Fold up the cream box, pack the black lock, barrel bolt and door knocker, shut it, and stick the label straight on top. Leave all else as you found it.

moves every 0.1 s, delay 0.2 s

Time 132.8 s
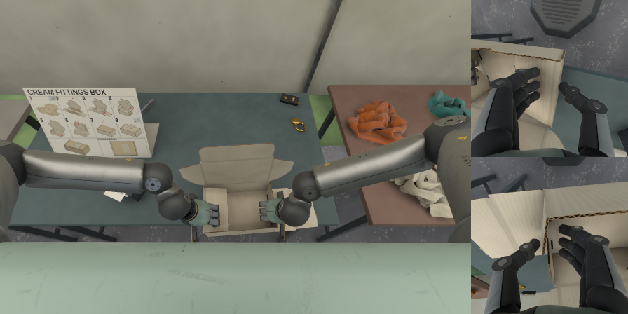C560 R538691296495596526400497492029t500475645i523524647m500522647r477523647e606584300 L479682288522597508403523494030t500525645i523476647m500477646r477477646e390589290 E500560

R501500492 Li500499501
hold
hold
Rt500504500i500496500m500496500r500497500 Li500500501
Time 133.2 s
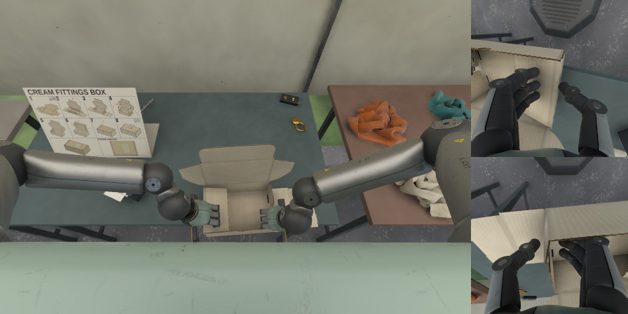C560 R538691291495597524400497492030t500475645i523524647m500523647r477523647e606584300 L479682288522597508403523494030t500525645i523475647m500477646r477477646e390589290 E500560

R500500499t500505500i500494500m500494500r500495500
Rt500505500i500494500
Rt500505500i500494500m500494500r500495500 Li500501501
Rt500505500i500494500m500494500r500495500
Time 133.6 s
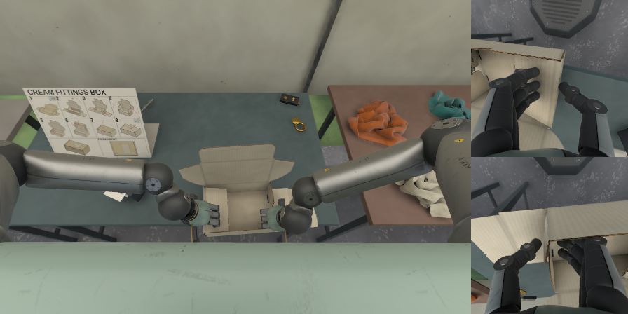C560 R538691291495597524400497492022t500479645i523519647m500519647r477519647e606585300 L479682288522597508403523494030t500525645i523475647m500477646r477477646e390589290 E500560

Rt500505500i500494500m500494500r500495500
Rt500505500i500493500m500494500r500495500
Rt500505500i500493499m500494500r500495500 Li500502500
Rt500505500i500493499m500494500r500495500
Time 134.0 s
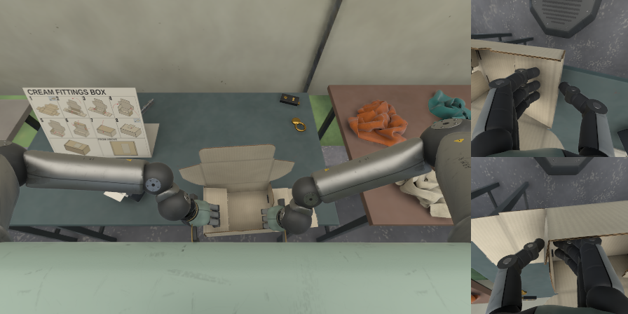C560 R538691291495597524400497492012t500483645i523514647m500513647r477514647e606585300 L479682288522597508403523494030t500525645i523476647m500477646r477477646e390589290 E500560

Rt500505500i500493500m500494500r500495500
Rt500506500r500495500 Li500502501
Rt500501500i500499500r500495500
Rt500508496i500495497m500495497r500497498 Li500503501
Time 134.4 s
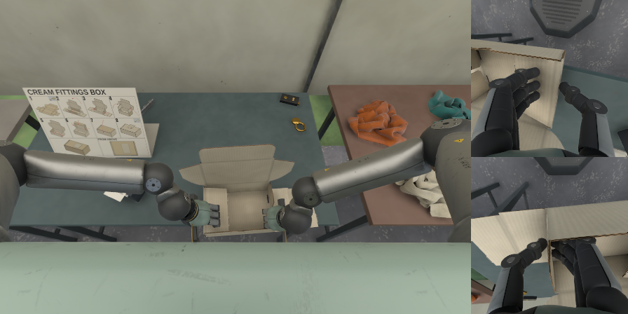C560 R538691291495597524400497492000t500488646i523508648m500506647r477508647e606585300 L479682288522597508403523494030t500525645i523476646m500477646r477477646e390589290 E500560

Rt500515492i500491495m500491495r500494496
Rt500521488i500488494m500488494r500492495
R500499499t500519489
Rt500519490i500488495r500493497 Lt500499500i500503500
